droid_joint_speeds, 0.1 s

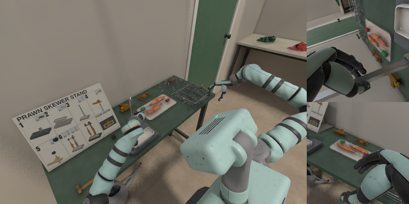R joints 94 133 -67 109 161 -73 25, 415 -415 219, -3 47 -88, 100 7 0, 50, tips 13 8 105, 20 71 105, 6 71 105. L joints 80 34 -34 108 60 -78 -10, 625 -17 163, 86 1 -51, -5 100 -8, 13, tips 13 -25 104, 21 -50 105, 6 -51 105. Torso joints 133. Base. Camera 110 266 727, 60 -49 -63, -64 -77 -2

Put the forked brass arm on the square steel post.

[0.00, 0.00, 0.00, 0.00, 0.00, 0.00, 0.00, 0.38, 0.000, 0.000, 0.000, 0.000, 0.000, 0.000, 0.000, 0.000, 0.000, 0.07, 0.06, 0.02, 0.30, 0.14, -0.33, 0.33, 0.58, -0.006, 0.019, 0.000, -0.001, -0.024, 0.000, 0.000, -0.028, 0.000, 0.000, 0.000, 0.000, 0.00]
